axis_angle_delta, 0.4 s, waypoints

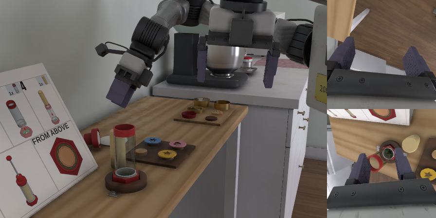R 607 -128 1071, 52 21 -83, -30 -86 -41, 49. L 461 215 1187, 4 -9 -100, -93 37 -7, 94. Base. Camera 723 804 1312, -23 -93 -28, -97 24 -1

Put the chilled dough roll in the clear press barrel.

right position: 0.1 -2.9 -1.8; rotation: -0.41 -0.60 0.69 37.3
left position: 0.0 0.0 0.0
base: 0.0 0.0 0.0
